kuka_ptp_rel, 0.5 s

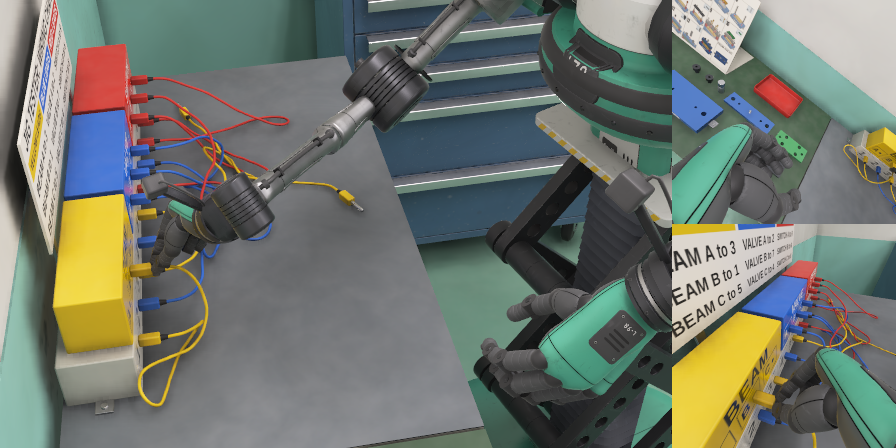R joints 53 5 -44 60 -15 -104 141, 636 -184 117, 53 -15 -84, -25 -97 1, 0, tips 14 39 125, 16 55 126, 6 44 68, -10 41 60, -22 40 55. L joints 53 112 -52 127 119 -35 63, 418 305 319, 15 -81 -56, -82 -42 40, 25, tips 15 -26 124, 21 -67 126, 4 -67 125, -12 -68 122, -27 -69 109. Torso joints 271. Base. Camera 805 795 939, -32 -71 -62, -90 43 -3

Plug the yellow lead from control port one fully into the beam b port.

R: PTP_REL {A1 -1.05, A2 1.66, A3 -1.80, A4 4.76, A5 1.70, A6 -3.52, A7 0.68}
R: SET_thumb({thumb_x -0.6, thumb_y -10.7, thumb_z 1.9})
R: SET_index({index_x -2.0, index_y 11.2, index_z 2.1})
R: SET_middle({middle_x 0.0, middle_y -1.1, middle_z 4.3})
R: SET_ring({ring_x 0.7, ring_y -0.6, ring_z 2.4})
R: SET_little({little_x -0.1, little_y -0.3, little_z 3.4})
L: PTP_REL {A1 0.68, A2 0.87, A3 -0.66, A4 0.48, A5 0.92, A6 0.23, A7 -0.84}
L: GRIP(25.6)
SET_base({forward 0.3, left -0.1, turn_left 0.01})
